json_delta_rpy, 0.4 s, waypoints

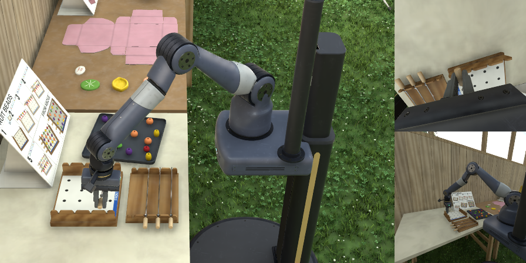R 544 314 111, 9 0 -100, 100 0 9, 13. Base. Camera 316 1633 1376, -4 -80 -60, -100 3 2

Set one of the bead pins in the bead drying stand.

{"arm": {"position": {"x": 134.5, "y": 9.4, "z": -9.0}, "rotation": {"roll": 0.2, "pitch": -6.5, "yaw": 0.0}, "grip": 0.00}, "base": {"forward": 0.1, "left": -0.1, "turn_left": 0.0}}
